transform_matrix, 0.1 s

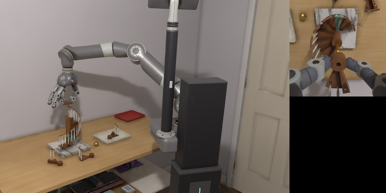R 437 600 306, 3 3 -100, -38 92 2, 21, tips 0 -22 175, 30 94 176, 0 22 177, -30 95 176. Base. Camera -1366 643 873, 92 -26 -29, -26 -96 4
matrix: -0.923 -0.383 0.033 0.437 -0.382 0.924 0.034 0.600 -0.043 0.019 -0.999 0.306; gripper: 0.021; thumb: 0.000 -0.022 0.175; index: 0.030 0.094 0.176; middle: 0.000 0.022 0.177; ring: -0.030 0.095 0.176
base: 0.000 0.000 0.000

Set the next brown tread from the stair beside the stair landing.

matrix: -0.923 -0.383 0.034 0.434 -0.382 0.924 0.033 0.599 -0.044 0.017 -0.999 0.309; gripper: 0.007; thumb: 0.000 0.000 0.165; middle: 0.000 -0.011 0.162
